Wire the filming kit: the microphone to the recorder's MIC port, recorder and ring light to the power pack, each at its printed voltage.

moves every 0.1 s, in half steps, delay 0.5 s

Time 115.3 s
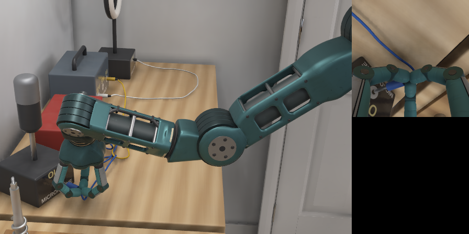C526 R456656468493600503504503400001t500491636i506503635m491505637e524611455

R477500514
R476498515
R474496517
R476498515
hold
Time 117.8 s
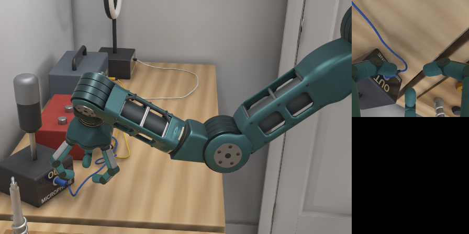C526 R459644469480598504504505400046t500468637i527515637m473516636e530617455

R511488500
hold
hold
hold
hold
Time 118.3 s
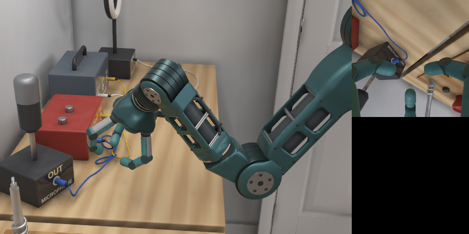C526 R473630469450586506502508400048t500467637i528516637m472516636e547632455

hold
hold
hold
hold
hold
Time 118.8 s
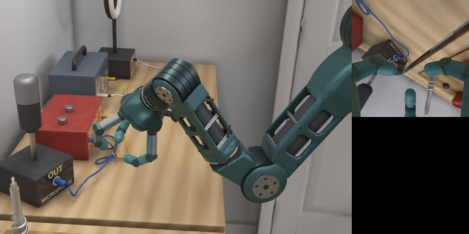C526 R474629469448585506502508400047t500468637i528516637m472516636e547632455

hold
hold
hold
hold
hold
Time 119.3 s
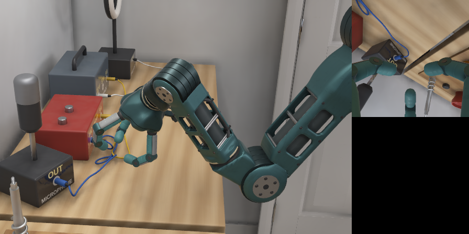C526 R474629469448585506502508400047t500468637i528516637m472516636e547632455

hold
hold
hold
hold
hold
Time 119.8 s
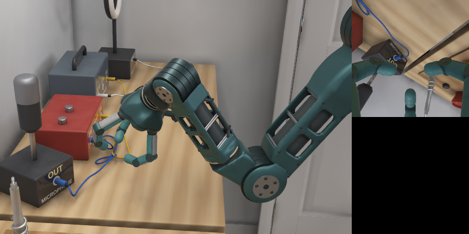C526 R474629469448585506502508400047t500468637i528516637m472516636e547632455

done
